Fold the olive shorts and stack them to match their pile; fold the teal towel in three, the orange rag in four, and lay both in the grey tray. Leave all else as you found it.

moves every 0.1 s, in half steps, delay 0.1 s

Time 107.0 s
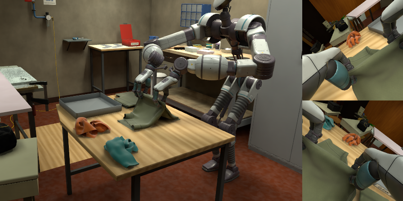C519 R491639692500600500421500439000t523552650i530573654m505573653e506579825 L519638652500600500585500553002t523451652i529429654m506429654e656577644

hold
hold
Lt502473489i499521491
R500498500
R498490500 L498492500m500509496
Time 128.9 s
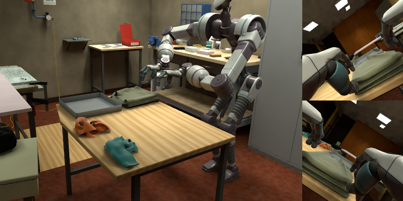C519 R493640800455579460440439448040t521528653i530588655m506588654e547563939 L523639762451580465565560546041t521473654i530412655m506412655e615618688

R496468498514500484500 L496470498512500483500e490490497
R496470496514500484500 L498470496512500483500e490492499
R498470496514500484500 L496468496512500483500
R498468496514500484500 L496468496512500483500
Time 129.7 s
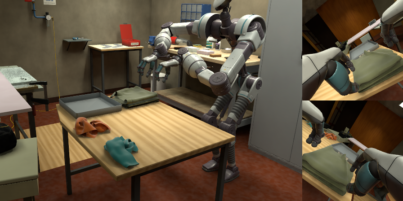C519 R492627800475594478429467438040t521528653i530588655m506588654e543553938 L523626762473594481577533555040t521473654i530412655m506411655e611615688

R495470494516500484500 L493470495512500483500
R493470495514500484500 L493468493512500483500
R493470493514500484500 L491470493512500483500
R489470491514500484500 L487468491512500483500e477472494
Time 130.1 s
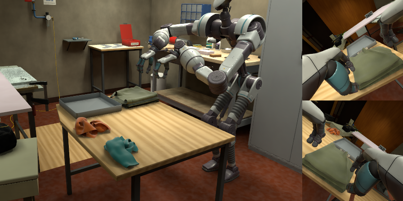C519 R492621799487598488426482435040t521528653i530588655m506588654e541555936 L522620761486598490580517557040t521473654i530412655m506411655e608613689

R485470490514500484500 L485470490512500483500e472452481
R480468486512500485500 L480468484512500485500e473442473
R478470482512500485500 L478470480510500485500e475442473
R478472478513500487500 L474470479511500487500e477440474
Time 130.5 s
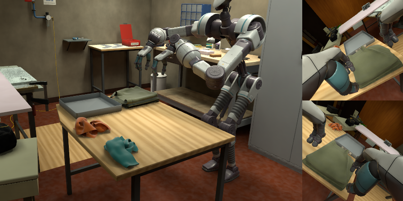C519 R489615797498600498425497434040t521528653i530588655m506588654e536562930 L519614759498600499582503558041t521473654i530412655m506411655e602605687

R476474478513500489500 L474472481511500487500e481440474
R476474480511500489500 L476474478511500487500e483438474
R476474480511500489500 L476474478511500487500e485438475
R478476480511500489500 L476476480509500489500e487440477
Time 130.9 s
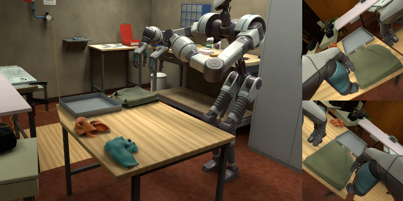C519 R484609793507600506425509434040t521528653i530588655m506588654e528571920 L514608755508600505581490557040t521473654i530412655m506411655e598592681

R478478480509500491500 L476476482507500491500e489440477
R478482482507500491500 L478480482507500491500e492450483
R480482484507500493500 L482482484507500491500e495464488
R487488491 L489488491e495478494
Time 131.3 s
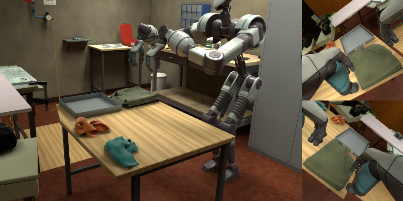C519 R480605790515598512426519435040t521528653i530588655m506588654e522574909 L510604752516598511580481557040t521473654i530412655m506411655e595579677

hold
L500500500
R502498502500500500500
R500500498t500502500i500499500m500498500
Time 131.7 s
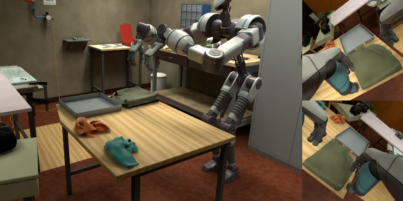C519 R479604789515598513427520435040t521528653i530588655m506588654e520575906 L509603751517598512580479556040t521473654i530412655m506411655e595577676

R492504485t500505500i500495500m500495500 L501504488500500502500e508484485
R487510471498502502500t500508500i500492500m500492500 L502510478498502504500e519468470
R484512462496502504500t500510500i500490500m500490500 L504510465496502504500e525474467
R481514458497502506500t500501500i500499500m500499500 L506512463498504504500e529492471
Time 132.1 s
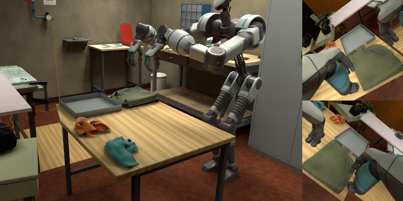C519 R477605785515598512426519436027t521534653i530582655m506582654e519577903 L509604748515598510581482556040t521473654i530412655m506411655e596573673

R479518454497502506500t501508498i500495499m500497499 L506514461499504506500
R477520452495502507500t500501500i500498500m500498500 L506514459497504506500
R476524448495502507500t500503500i500496500m500495500 L505516455495504507500
R474528448495502507500t499502501i500497501e490520461 L507516453495506507500
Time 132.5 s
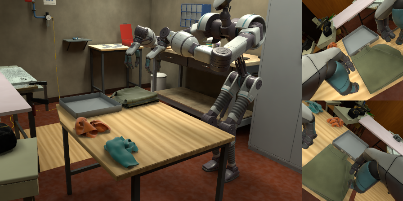C519 R472608775511599509424514436018t522539653i530577654m506578654e516581895 L510607740512599508583486554040t521473654i530412655m506411655e603573667

R472530447495502507500t500508498i500495499m500498499 L507518449497506508500
R472530447493502509500t502519494i500487496m500494498 L506518447497506508500
R472534445493502509500t500501499i500498499m500499500 L506518447495504509500
R470536449493504509500t500504499i500497499m500498500 L508518447495504509500
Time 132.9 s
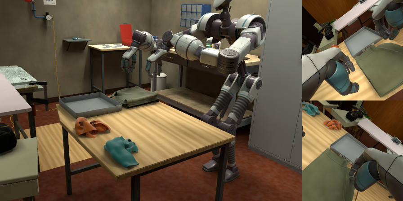C519 R466615764507600505423509437000t522551650i530568652m506572653e514586886 L511611729506600504586492551040t521473654i530412655m506411655e612575661

R471538451493504507500t499491503i500506502m500502501 L508520447495506509500
R473538453495502507500 L506520447497506508500e550516479
R473538455495502509500 L507518449497506506500
R471538457 L507516451497504506500
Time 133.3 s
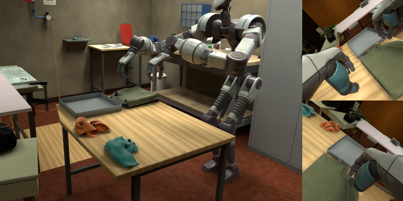C519 R460623753502600502421503438009t521543653i530573654m506574654e514592877 L512615717501600501588499547040t521473654i530412655m506411655e622577656

R472538463 L507516455495504509500
R474538467498500502500 L505516457495504509500
R478538468e499510472 L506514461497504506500
R479536472 L506512463498504504500
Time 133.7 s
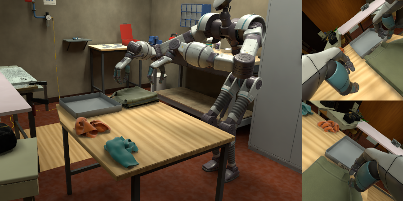C519 R454631745501600500421501439011t521542653i530574654m506574654e514596869 L513618708495600498589505544040t521473654i530412655m506411655e631579652

R481532476 L505512467498504504500
R484528482 L503510472496502504500
R491518489 L502506484498502504500
hold
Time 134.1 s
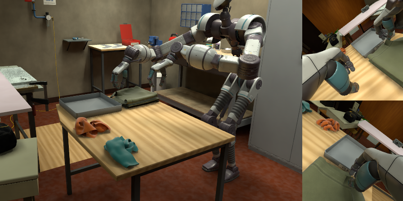C519 R450638740500600500421500438011t521542653i530574654m506574654e514598863 L514620701493600496590508542040t521473654i530412655m506411655e638579650

R500500502 L500500500
hold
R500502500
R502508496
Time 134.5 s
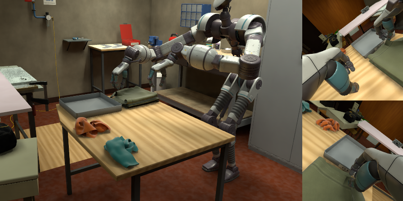C519 R450638740500600500421500439011t521542653i530574654m506574654e514598863 L514620701492600497590509542040t521473654i530412655m506411655e639580649

R503516494
R503520494
R504520496
R502520498
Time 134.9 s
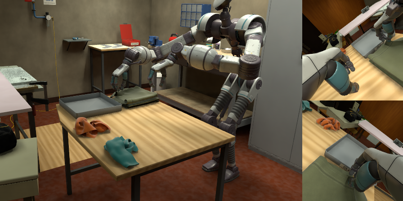C519 R451641739500600500421500439011t521542653i530574654m506574654e514600862 L514620701492600497590509542040t521473654i530412655m506411655e639580649

R500522500
R495522507
R489522513
R486520518
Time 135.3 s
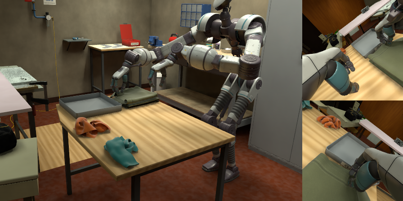C519 R450646740500600500421500439011t521542653i530574654m506574654e515601862 L514620701492600497590509542040t521473654i530412655m506411655e639580649

R486520520
R484520522
R484520524
R483518526
